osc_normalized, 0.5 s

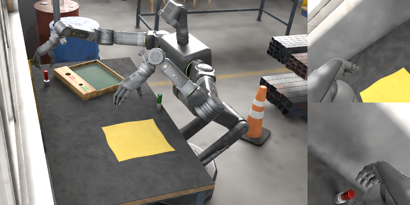R 732 -279 124, 0 0 -100, 100 -5 0, 42, tips 15 19 124, 21 75 125, 4 76 125, -12 76 122, -28 78 109. L 505 323 221, 0 0 -100, -100 0 0, 96, tips 15 12 123, 21 -106 124, 4 -106 125, -13 -107 122, -28 -104 102. Base. Camera 1063 1587 1074, -40 -75 -53, -90 43 8

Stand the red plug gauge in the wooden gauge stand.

[-0.002, 0.000, -0.267, 0.000, 0.000, 0.000, 0.30, 0.001, 0.021, -0.001, 0.000, -0.025, 0.000, 0.000, -0.022, 0.000, 0.000, -0.030, 0.000, -0.001, -0.031, -0.002, 0.000, 0.000, 0.000, 0.000, 0.000, 0.000, -1.00, 0.000, 0.000, 0.000, 0.000, 0.000, 0.000, 0.000, 0.000, 0.000, 0.000, 0.000, 0.000, 0.000, 0.000, 0.000, 0.000, 0.000, 0.000]
